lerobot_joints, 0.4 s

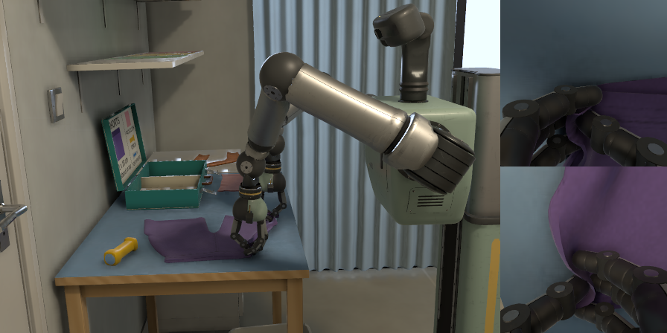R joints 131 69 -137 134 -73 2 150, 385 -340 798, 5 0 -100, 100 0 5, 0, tips 0 -4 141, 23 1 143, 0 12 146, -23 -4 140. L joints 123 -9 -125 100 -46 22 14, 453 -80 798, 5 0 -100, 99 -9 5, 0, tips 0 2 140, 23 5 140, 0 -13 147, -23 -2 143. Torso joints 588. Base. Camera 439 1238 1352, 0 -97 -24, -100 0 -3
{"right_j1.pos": 130.6, "right_j2.pos": 68.7, "right_j3.pos": -136.7, "right_j4.pos": 133.5, "right_j5.pos": -73.3, "right_j6.pos": 1.8, "right_j7.pos": 149.7, "right_grip.pos": 0, "right_thumb_x.pos": 0.0, "right_thumb_y.pos": -4.0, "right_thumb_z.pos": 141.4, "right_index_x.pos": 23.0, "right_index_y.pos": 0.5, "right_index_z.pos": 142.6, "right_middle_x.pos": 0.0, "right_middle_y.pos": 12.3, "right_middle_z.pos": 146.3, "right_ring_x.pos": -23.0, "right_ring_y.pos": -4.2, "right_ring_z.pos": 140.5, "left_j1.pos": 122.6, "left_j2.pos": -9.4, "left_j3.pos": -125.5, "left_j4.pos": 100.1, "left_j5.pos": -45.8, "left_j6.pos": 22.2, "left_j7.pos": 13.6, "left_grip.pos": 0, "left_thumb_x.pos": 0.0, "left_thumb_y.pos": 2.5, "left_thumb_z.pos": 140.3, "left_index_x.pos": 23.0, "left_index_y.pos": 4.9, "left_index_z.pos": 140.1, "left_middle_x.pos": 0.0, "left_middle_y.pos": -13.3, "left_middle_z.pos": 146.6, "left_ring_x.pos": -23.0, "left_ring_y.pos": -2.0, "left_ring_z.pos": 143.4, "t1.pos": 588.4, "forward.pos": 0.0, "left.pos": 0.0, "turn_left.pos": 0.0}

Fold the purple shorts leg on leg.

{"right_j1.pos": 132.6, "right_j2.pos": 68.4, "right_j3.pos": -135.0, "right_j4.pos": 133.1, "right_j5.pos": -75.5, "right_j6.pos": 4.8, "right_j7.pos": 149.7, "right_grip.pos": 0, "right_thumb_x.pos": 0.0, "right_thumb_y.pos": 17.6, "right_thumb_z.pos": 127.3, "right_index_x.pos": 23.0, "right_index_y.pos": -7.0, "right_index_z.pos": 139.2, "right_middle_x.pos": 0.0, "right_middle_y.pos": -7.7, "right_middle_z.pos": 138.2, "right_ring_x.pos": -23.0, "right_ring_y.pos": -5.3, "right_ring_z.pos": 139.3, "left_j1.pos": 123.6, "left_j2.pos": -8.9, "left_j3.pos": -124.9, "left_j4.pos": 100.2, "left_j5.pos": -46.4, "left_j6.pos": 23.1, "left_j7.pos": 13.5, "left_grip.pos": 0, "left_thumb_x.pos": 0.0, "left_thumb_y.pos": -17.2, "left_thumb_z.pos": 127.4, "left_index_x.pos": 23.0, "left_index_y.pos": 6.0, "left_index_z.pos": 139.7, "left_middle_x.pos": 0.0, "left_middle_y.pos": 7.0, "left_middle_z.pos": 138.4, "left_ring_x.pos": -23.0, "left_ring_y.pos": 6.4, "left_ring_z.pos": 139.3, "t1.pos": 588.2, "forward.pos": 0.0, "left.pos": 0.0, "turn_left.pos": 0.0}
